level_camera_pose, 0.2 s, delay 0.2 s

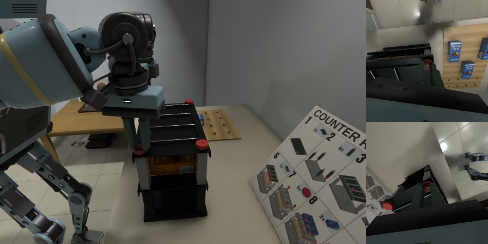R -97 237 340, 1 100 0, -98 1 18, 17. L -122 237 582, 0 100 0, 23 0 97, 17. Base. Camera 1307, -1 48 88, 100 2 0
R476559335501600500402501518017 L470559396500600500523500597017 B500500500

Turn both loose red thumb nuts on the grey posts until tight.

R476560335501600501436500577017 L470560396500600501580499560017
